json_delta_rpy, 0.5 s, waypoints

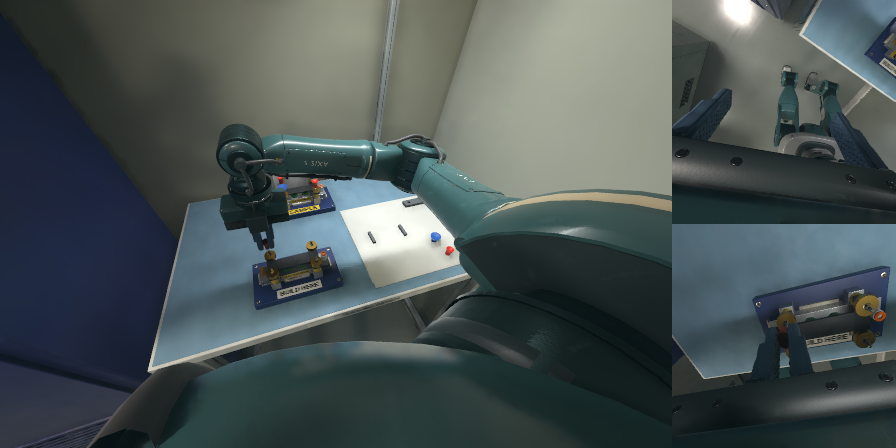R 433 -95 110, 2 5 -100, -31 -95 -5, 11. L 300 217 336, 0 0 -100, 0 -100 0, 110. Base. Head -34 46. Camera 96 -46 479, 58 -40 -71, -57 -82 0

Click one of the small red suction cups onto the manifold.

{"right": {"position": {"x": -2.2, "y": 0.3, "z": -5.8}, "rotation": {"roll": -0.3, "pitch": 0.2, "yaw": 0.0}, "grip": 0.00}, "left": {"position": {"x": -0.1, "y": 0.0, "z": 0.0}}, "head": {"pan": 0.1, "tilt": -0.1}}
